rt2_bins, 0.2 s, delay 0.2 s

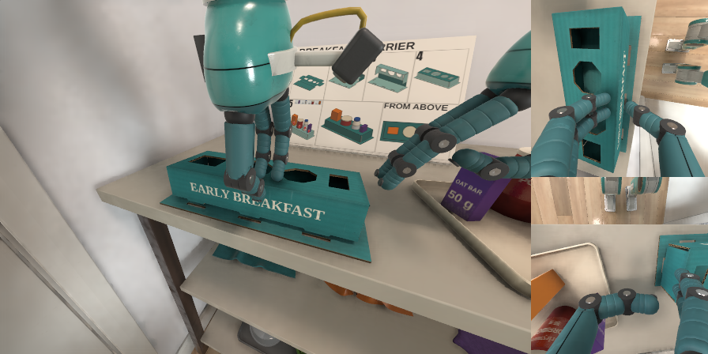R 401 -121 70, 1 10 -100, 0 100 10, 37, tips 0 28 105, 12 82 143, -12 82 143. L 355 94 71, 21 2 -98, -98 1 -21, 19, tips 0 16 146, 12 -20 146, -12 -20 147. Base. Head 20 28. Camera 188 30 170, 83 30 -47, 34 -94 0

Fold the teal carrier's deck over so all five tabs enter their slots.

0 145 139 126 121 128 127 182 128 128 128 128 128 128 128 128 128 128 128 128 128 128 128 219 128 128 128 128 129 129 128 128 128 128 128 128 128 128
